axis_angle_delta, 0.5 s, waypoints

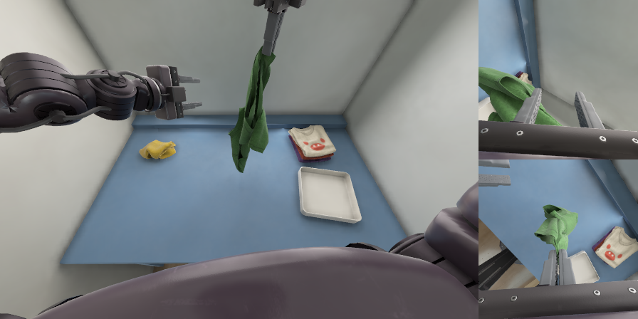R 527 -141 551, 8 9 -99, 73 -68 0, 2. L 559 44 441, 67 -62 -42, 48 -8 87, 49. Base. Camera 129 -11 690, 59 -9 -81, -16 -99 0

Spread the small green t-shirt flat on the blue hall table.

right position: 0.1 -0.1 0.0; rotation: -0.74 -0.13 -0.66 0.1; gripper: 0.3
left position: -1.3 3.8 -0.2
